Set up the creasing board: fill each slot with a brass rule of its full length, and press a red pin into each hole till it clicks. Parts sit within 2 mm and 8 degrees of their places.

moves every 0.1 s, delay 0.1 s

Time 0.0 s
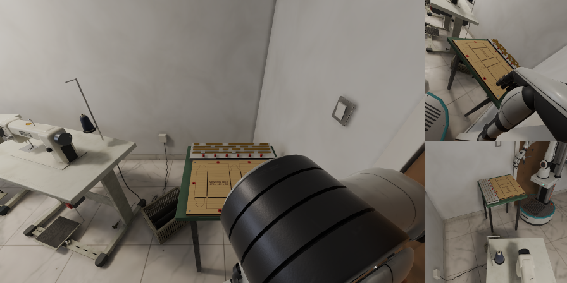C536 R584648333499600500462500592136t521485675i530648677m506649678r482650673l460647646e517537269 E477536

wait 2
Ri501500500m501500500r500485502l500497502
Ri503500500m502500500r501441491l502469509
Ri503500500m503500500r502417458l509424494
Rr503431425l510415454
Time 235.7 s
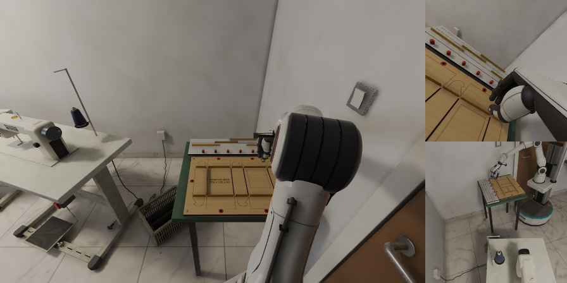C536 R562651430498600498499502600007t521552676i533580678m509581678r486557594l470555584e536547310 E477536

R510498555
R509498552
R509498548
R507501537
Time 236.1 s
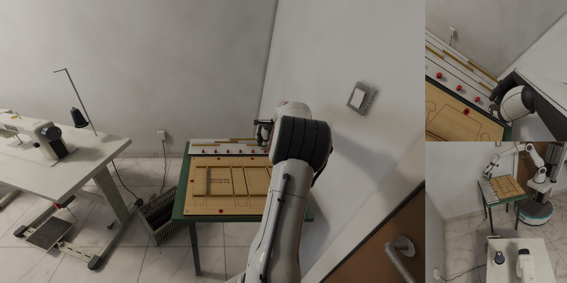C536 R566651453498600496498504600007t521552676i533580678m509581678r486557594l470555584e541560329 E477536

R504504524
R502508512501500500500
R501511504
R500513500
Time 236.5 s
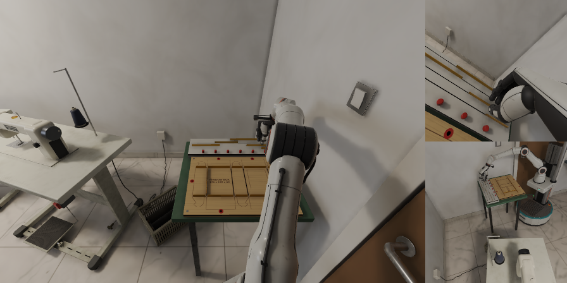C536 R571651460498600496500504600007t521552676i533580678m509581678r486557594l470555584e545563333 E477536

R499511499
R499508499
R499506499
R500503499
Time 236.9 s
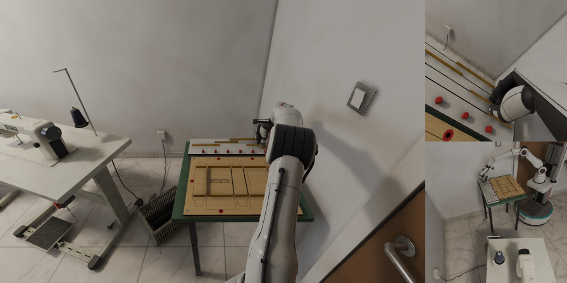C536 R567659463498600497498503600007t521552676i533580678m509581678r486557594l470555584e543567336 E477536

Ri501501500
hold
Ri501502501
Rt499499501
Rt499504501i500497501m500496501
Ri500496500
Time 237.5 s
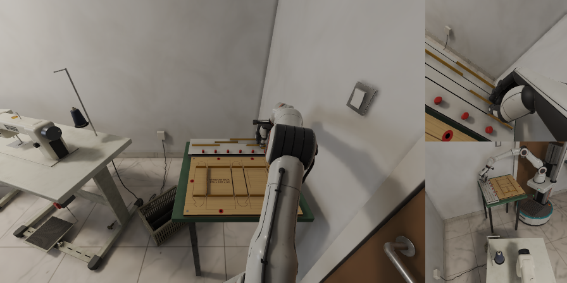C536 R567659463498600498499502600006t522552677i534579678m509580678r486557594l470555584e543567336 E477536

Rt500506500i500495500m500495500
Rt500506498i500497499m500498499
Rt501512496i499495498m499495497r500501497l500500498
Rt502519493i498492497m499492496r500500496l501500496
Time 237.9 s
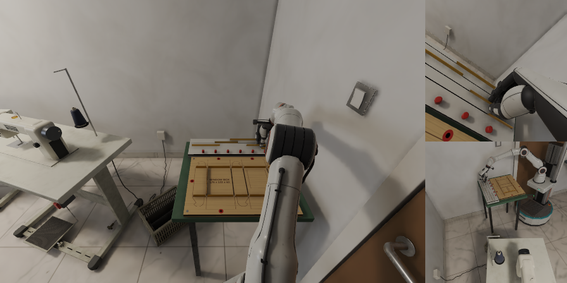C536 R567659463498600497499503600000t521556677i534575678m509576678r486557593l470556584e543567336 E477536

Rt502520493i498491497m499492496r500500496l501501496
Rr500500496l501501496
Rr500500496l501501496
Rr500501496
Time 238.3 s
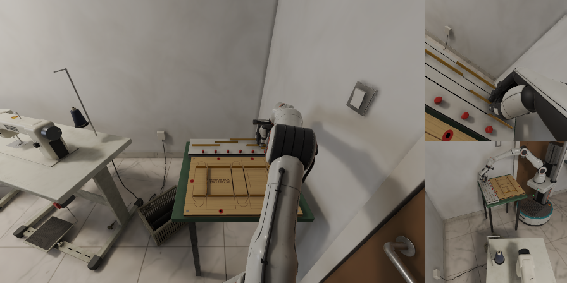C536 R567659463498600498499502600000t521557677i534574678m509575677r486557587l470557578e543567336 E477536

Rr500501496l500501497
R499502498r499501496l500501497
R499501498
R499497498r499501497l500501497
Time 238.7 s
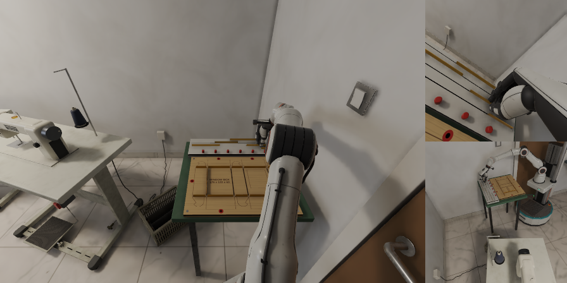C536 R567659463498600498499502600000t521557677i534575678m509575677r486558583l470558575e543567336 E477536

R500493498
R500485499i497491496r500502498l500501498
R500477499
R499477496500501500500
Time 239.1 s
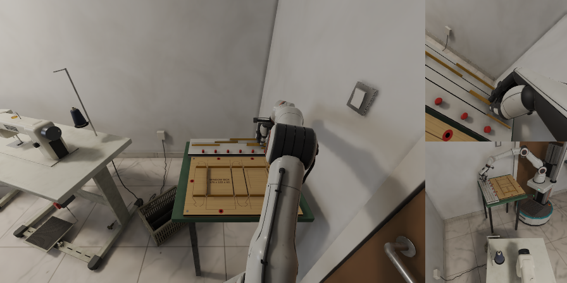C536 R571650460498600497500503600000t521557677i533575678m509575677r486560580l469559572e545562332 E477536

R499483493500503499500r500502499
R499491488500507499500
R499495483500512500500
R499498477500515500500
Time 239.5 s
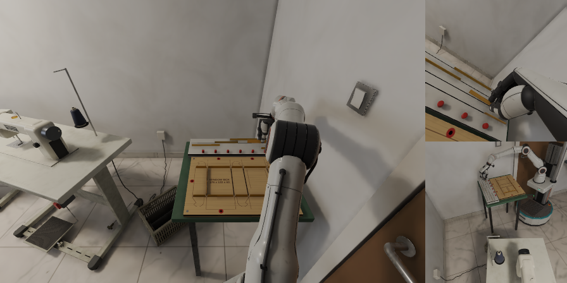C536 R571646456498600498508502600000t521557677i533575678m509575677r486561580l469559572e544558329 E477536

R499498474500517499500
R500499473500518499500
R499499473499518499500
R499499473499518499500
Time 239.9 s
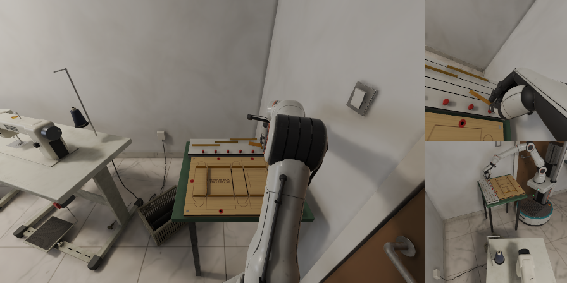C536 R568649448498600499533502594000t521557677i533575678m509575677r486561580l469559572e537553322 E477536

R499498472499518499500
R500499472498518499500
R500499473498518499500
R500500473499518499500
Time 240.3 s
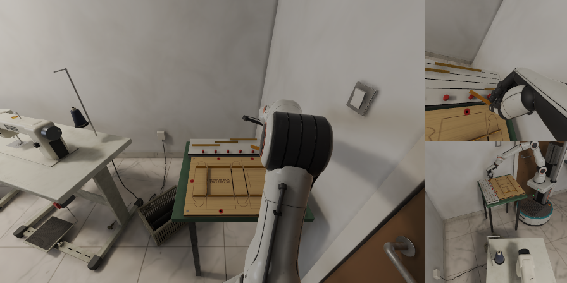C536 R567649437498600499558502582000t521557677i533575678m509575677r486561580l469559572e532548313 E477536

R499500473499518498500
R499499472498519499500
R500499472498519499500
R500500473498518499500
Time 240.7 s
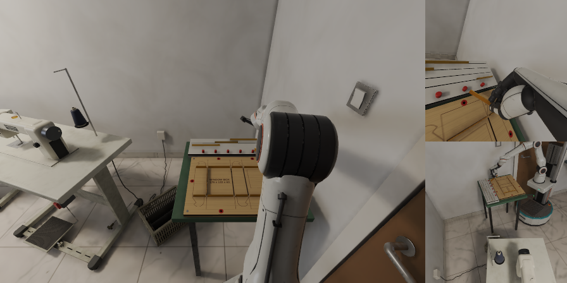C536 R568649423499600499580501559000t521557677i533575678m509575677r486561580l469559572e528544306 E477536

R499500474499518499500
R499500473499518499500
R500499472498518499500
R500500472498519500500
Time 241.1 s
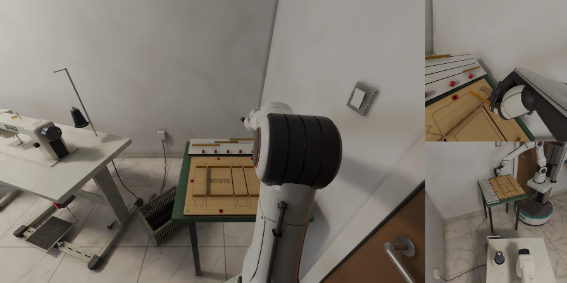C536 R567649414500600499592500539000t521557677i533575678m509575677r486561580l469559572e527542302 E477536

R499500473498519500500
R500501475498518500500
R500504476499516500500
R500508481499513499500
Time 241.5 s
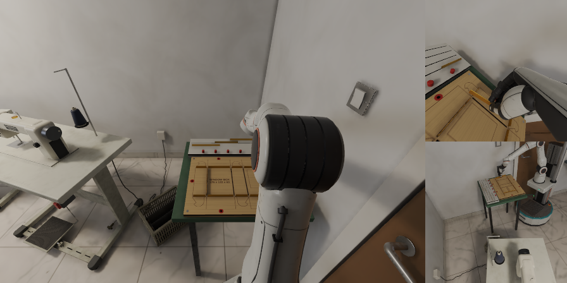C536 R568649402500600499599500512000t521557677i533575678m509575677r486561580l469559572e526542300 E477536

R500511487498508499500
R499511493498504500500
R500510497
R500507499
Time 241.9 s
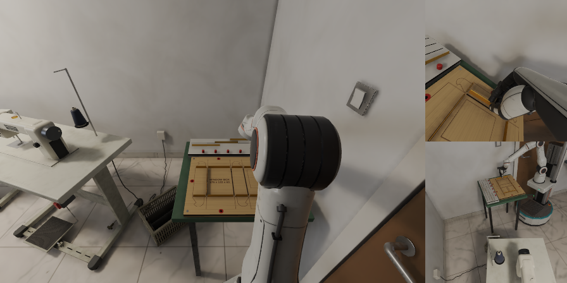C536 R567654397500600497600500502000t521557677i533575678m509575677r486561580l469559572e525542301 E477536

R500504500
R500502500
hold
hold
